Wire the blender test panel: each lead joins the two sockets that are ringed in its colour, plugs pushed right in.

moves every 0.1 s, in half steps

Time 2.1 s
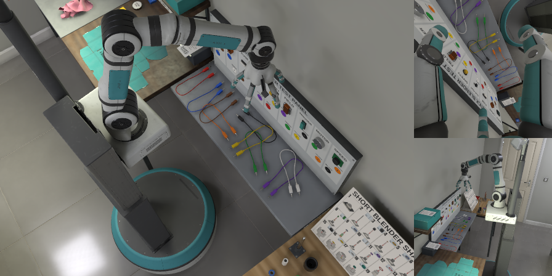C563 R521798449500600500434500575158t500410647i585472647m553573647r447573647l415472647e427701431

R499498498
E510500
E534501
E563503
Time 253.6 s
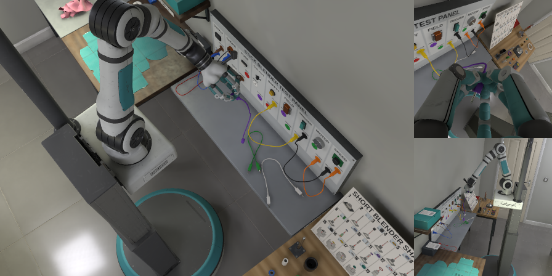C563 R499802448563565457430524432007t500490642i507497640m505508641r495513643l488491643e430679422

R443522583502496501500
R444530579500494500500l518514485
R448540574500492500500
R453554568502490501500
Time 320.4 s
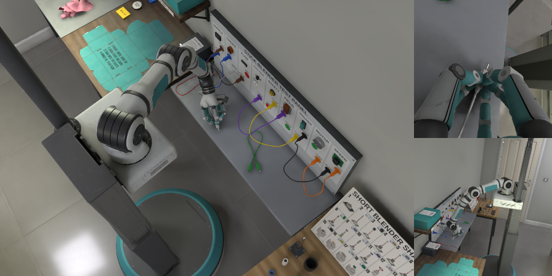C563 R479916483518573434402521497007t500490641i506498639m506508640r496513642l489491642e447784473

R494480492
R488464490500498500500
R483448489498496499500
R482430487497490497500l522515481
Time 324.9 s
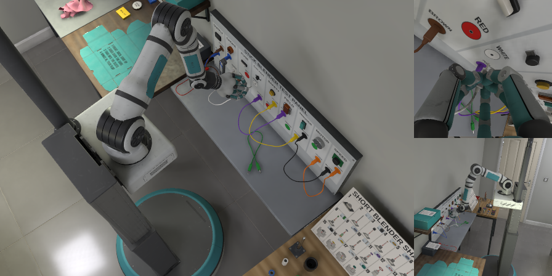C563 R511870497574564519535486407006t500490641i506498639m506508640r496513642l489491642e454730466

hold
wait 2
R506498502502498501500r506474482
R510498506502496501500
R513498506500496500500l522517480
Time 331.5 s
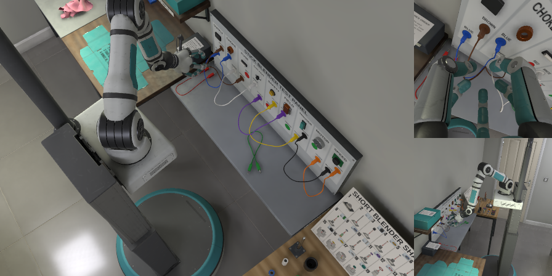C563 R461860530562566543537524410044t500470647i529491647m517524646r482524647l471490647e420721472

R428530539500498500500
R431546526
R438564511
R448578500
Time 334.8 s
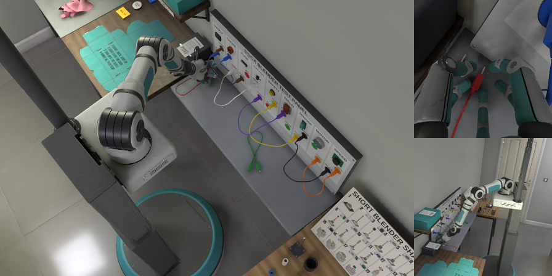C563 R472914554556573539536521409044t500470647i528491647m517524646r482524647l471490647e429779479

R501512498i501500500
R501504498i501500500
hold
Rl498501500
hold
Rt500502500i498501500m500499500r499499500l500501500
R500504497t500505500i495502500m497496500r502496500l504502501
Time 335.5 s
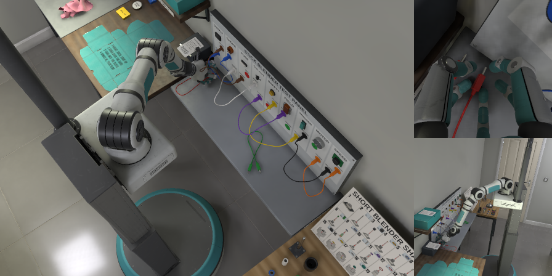C563 R473915554556573539536521409043t500470647i528491647m517524646r484524646l473490646e429781479

R500506497t500509500i492503500m495493500r504493500l507503501
Rt500506500i493502500m494492500r504492501l508504501
R501502496t500505500i495501500m497496500r501497501l503502501
Rm499498500r499500500l500501500
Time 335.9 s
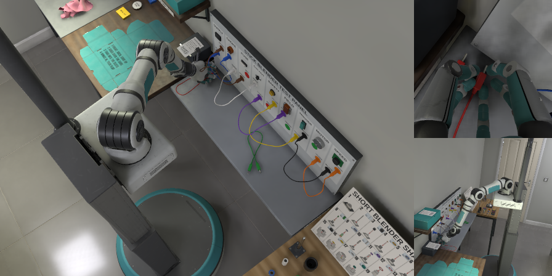C563 R472916554556573539536521409026t500478647i521493647m512517647r489517647l481492647e429782479

Rt500508496i490503495m495492495r504492495l508505495
Rt500516491i479507487m487482487r512482488l520509487
Rt500522486i470510478m481475478r518473478l530512478
Rt500518488i475508481m485479481r515473478l528513478
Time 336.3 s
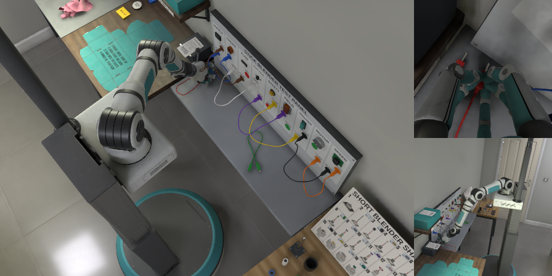C563 R473917554556573539536521409007t500489641i508497640m506508641r496514643l488491643e429782478

Rt500515490i479507484m487482483l526514479
Rt500512492i483506487m489485486r510478483l522514482
Rt500506497i490504494m493490493r506484490l515511489
R500496497t500507496i490504493l516511489
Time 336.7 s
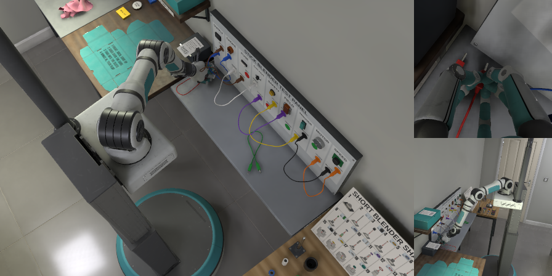C563 R473917554556573539536521409006t500490641i508497640m506507641r496513643l489491643e429782478

R495490493i488504492m492489492r507482489l517512488
R489484491t500509495m491488491r507482488l518512487
R477480484i487505491r508481487
R464480472
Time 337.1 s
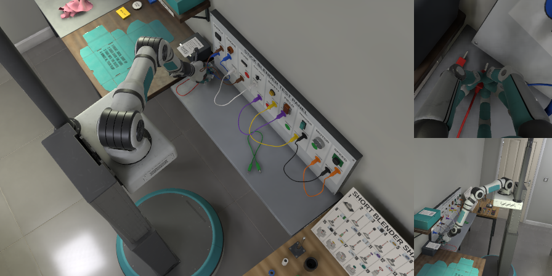C563 R470914552556573539536521409006t500490642i508497641m505507641r496513644l488491644e428778480

R445478459i486505491m491488490
R433482449t500510494l519512486
R423488443
R420488440t500512492i483506487m489485487r510478484l522513483
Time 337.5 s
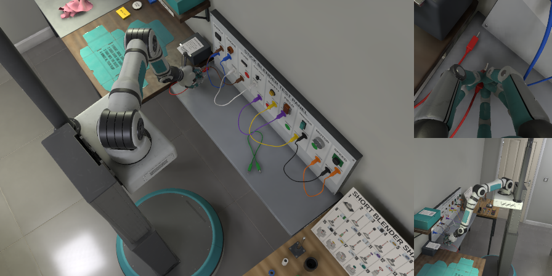C563 R456911543556573539536521409006t500490642i508497641m505507641r496514644l488491644e420770482

R427478444497500503500t500514490i481507484m488483484r512476481l524514480
R438466453495500506500t500511493i484506488m489485488r509479485l521513484
R457446467492500509500t500513491i482506486m488484485r511477482l523514481
R477426481490502512500t500515489i479507483m486481482r512475479l526515478
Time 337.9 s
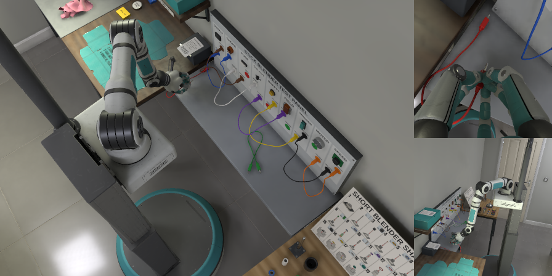C563 R443906533553576538536520409006t500490642i508497641m505507641r496513644l489491644e411758482

R495408493489502517500
R507398498489502517500t500515490m486482483
R513394497492500509500
R515394497m486481482
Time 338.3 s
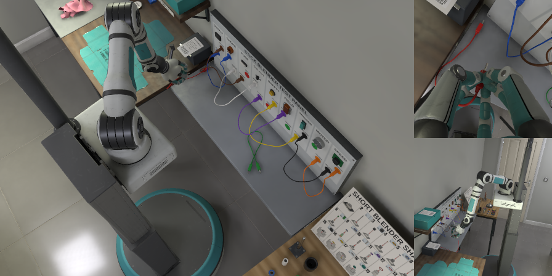C563 R443884532545584531534517407005t500491642i507498641m505507641r497513643l489491644e414735478

R518394494501500498500
R521398491504500495500t500514490i480506484m487482483r512475480l525514479
R531410482505500491500t500513491i481506485m487483484r511476481l524514480
R542422472507500488500l524514481
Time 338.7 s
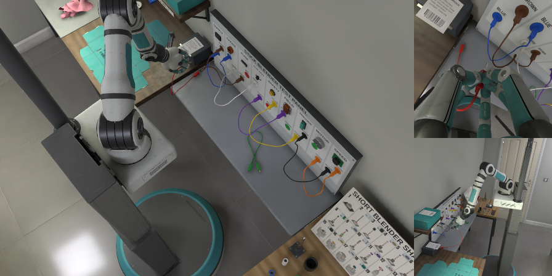C563 R447862530548581533535518408005t500491642i507497641m505507641r497513644l489491644e417717470

R555436460510500485500i482506486m488483485r511477482
R565448450511500483500t500510493i484505489m489486488r509479485l521513484
R572458443513500482500t500512491i482506486m488484485r510477482l523514481
R574466437511500483500t500510493i485505489m490486488r509479485l520512484
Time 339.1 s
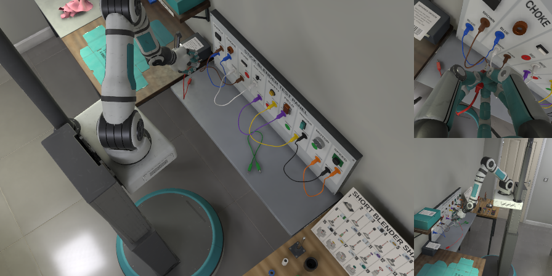C563 R461851521556572540537521410006t500491642i508497641m505507641r496513644l489491644e423708464

R574476431509502486500t500508495i487504491m491488491r507482488l518511487
R570484426508502491500t500507496i489504493m492490492r506483489l516511489
R567490420t500508495i488504492m492489491r507482488l517511488
R564496418t500507496i490504493m493490493r506484490l516511489
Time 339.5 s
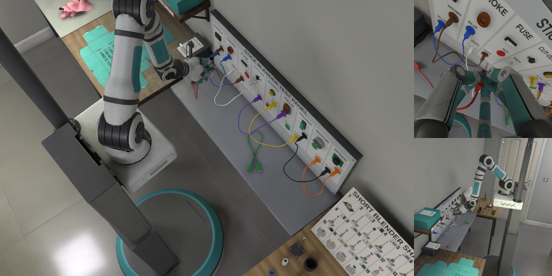C563 R477847506561566543538523411006t500490643i508497642m505507642r496514644l488491644e433705459

R564500415500500497500m493491493l515510489
R564502415t500506496m494491493r505485490
R564504418i491503494m494492493l514510490
R567510423499502502500t500505497i492503495m494492494r505486491l513510491
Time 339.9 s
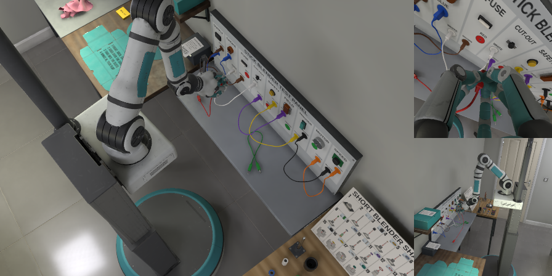C563 R491847488562566543539523411007t500490643i508497642m505508642r496514644l488491645e448705453

R571520434
R573530447497504503500r505485491
R576542462496506505500
R574554474496504505500
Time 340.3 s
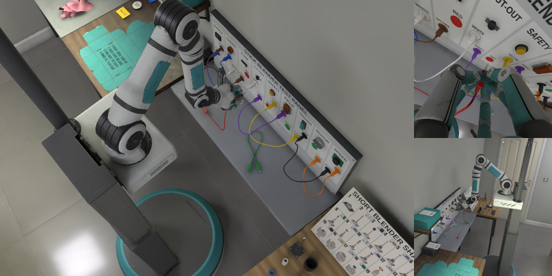C563 R507854477561568541536522409007t500489643i508497642m506508642r496514644l488491645e464710446

R565568482497504503500t500506496i491503494l514510490
R553576487497504503500t500508495i489504492m493490492r507483489l516511488
R541582495t500509494i487505490m491488490r508481487l518511486
R533582501t500510493i486505489m491487489r508480486l519512485
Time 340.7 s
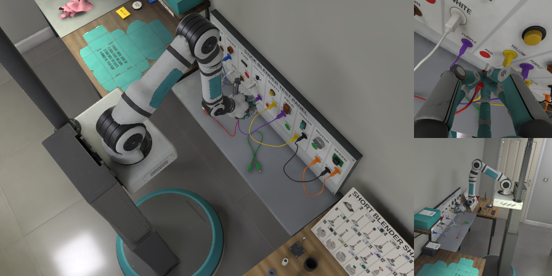C563 R519871475560570538533521408007t500490643i508497641m505508642r496514644l488491644e476725446

R528574508m490487489r509480486l520512485
R525558511t500511493i484505489m490486488r509479485l521512484
R521540510t500512492i483506487m489484486r510477483l522513482
R516524509t500511494i485505490m490486489r509479486l520512485
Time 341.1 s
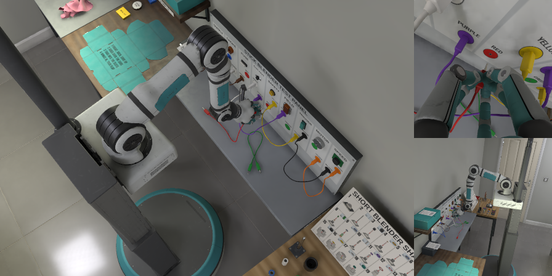C563 R525884477560570538533521408006t500490642i508497641m505507642r496513644l489491644e481739448

R509510505t500507496i490504493m493490493r506484490l515511489
hold
Rt500507496i490504494m493491493l515510490
Rt500506497i491503495m494492494r505485491l514510491
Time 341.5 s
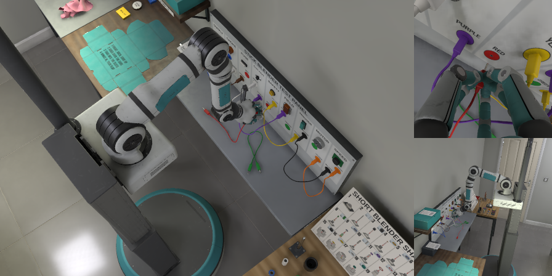C563 R526886478560570538533521408006t500490643i508497642m505507642r496514644l488491644e481740448

Ri492503495r504486492l513510492
Rt500505497i492503495m495493495l512509492
Rt500504497i493503496m496494496r503487493l511509492
R503498500504498498500t500503499i496502498m497496498r502489495l509508494
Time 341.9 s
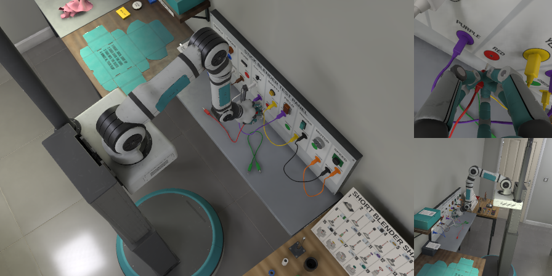C563 R526886478560570538533521408007t500489643i508497642m506508642r496514645l488491645e481740448

R507498501508498494500t500502499i497502498m498497498r501490496l508508495
R509498502506498492500
R509498505i497501499m498497499r501490496l507507496
R510500506t500501499i498501499m499498499r500491496l506507496
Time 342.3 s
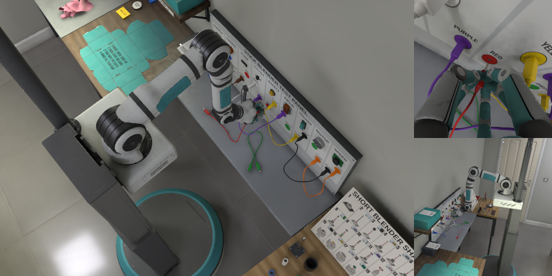C563 R528886479562566541535523409008t500489644i509497643m506508643r495515645l488491646e482743448

R509500505t500501500i499501500m499499500r500492497l505507497
R509498502t500495502i506499503m504505503r496499501l497503501
R509498502m504506504
R507498504t500497502m504506504r495498501l497504501
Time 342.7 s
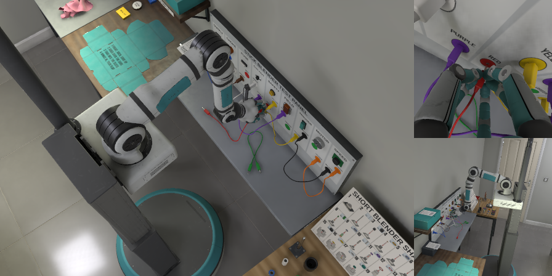C563 R529886480563566541535523409013t500486645i512496645m508510645r494516646l485491647e482743448

Rt500499501m503504503r496497500l499505500
Rr496496500l500506500
Rr497495499l501506499
Rm502501500r497494499l502506498
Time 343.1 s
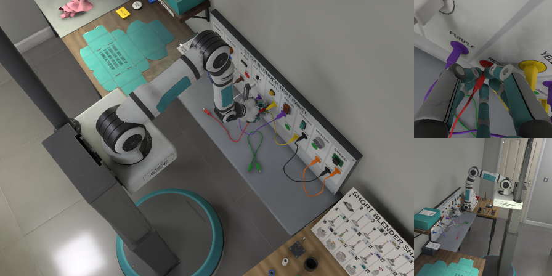C563 R530886481563566541535523409020t500484647i515495646m510515648r490516648l482493648e482743448

Rm501500499r498493498l503507497
Rt500502500i499500501m499497499r499495499l503505498
Rt500503499i497501499m496494497r503493497l507504497
Rt500509495i488504493m491486492r509485491l516507491
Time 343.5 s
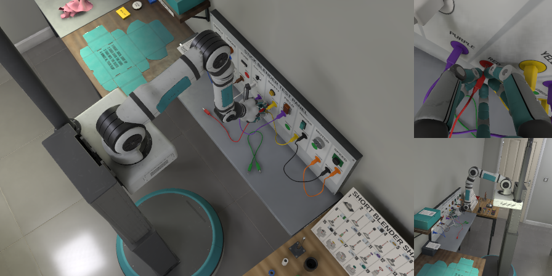C563 R530886481563566541535523409019t500485647i515495647m510514647r490517648l482493648e482743448

Rt500515491i479507486m486480485r515477484l525510484
Rt500498502i502499502m502502502r498496500l501504500
Rt500496502i504499502m503503502r497496499l500505499
Rt500502499i496502498m498497498r502490495l507508495
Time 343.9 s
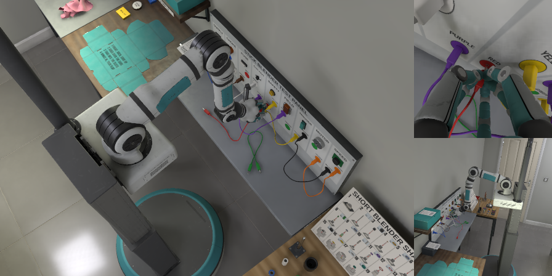C563 R530886481563566541535523409011t500487646i512496645m506509645r493515647l486491647e482743448

Rt500498501i502500501m502503502r498496499l501504499
Rm503503502l500505500
Rm504504503r497495500
Rm503503502l501506499
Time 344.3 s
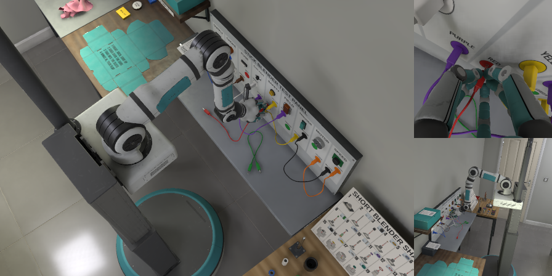C563 R530886481563566541535523409015t500486647i513496646m508512647r492516648l485492648e482743448

Rr498493498l502507498
Rr498492497l503508498
Rt500502500i499500501m499498500r499493498l502506499
Rt500504498i496501498m496494497r502491496l506506496
